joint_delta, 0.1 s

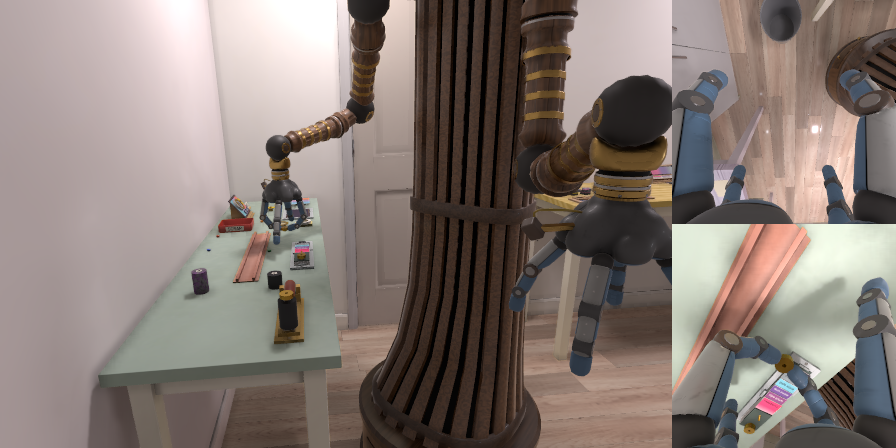R joints -39 -52 45 119 34 -80 -128, 240 -500 53, 0 -1 -100, -62 79 0, 19, tips 0 -19 163, 132 0 169, 0 20 163, -129 0 170. L joints 23 4 5 109 0 -114 61, 492 465 147, 0 0 -100, 0 -100 0, 195, tips 0 110 179, 110 0 179, 0 -110 179, -110 0 179. Torso joints 568. Base. Camera 1095 537 445, -71 -65 -27, -67 74 -4

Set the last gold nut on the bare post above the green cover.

R447491478531491492457485t500502499i504500496m500496498r499500499 L500500500499500500500500 B500500500
